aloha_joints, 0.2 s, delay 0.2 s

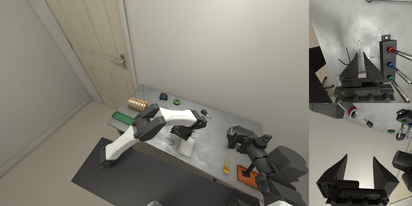R joints -6 -47 156 -2 74 -9, 356 -292 202, 94 17 -29, -20 98 -8, 75. L joints 52 49 69 69 102 -46, 361 21 46, 9 22 -97, 99 -16 6, 17. Camera 27 26 703, 61 22 -76, 34 -94 0
[0.909, 0.848, 1.204, 1.207, 1.779, -0.802, 0.22, -0.103, -0.822, 2.730, -0.033, 1.300, -0.162, 1.00]

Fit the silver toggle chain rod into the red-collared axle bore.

[0.901, 0.877, 1.197, 1.214, 1.777, -0.814, 0.22, -0.103, -0.822, 2.730, -0.033, 1.300, -0.162, 1.00]
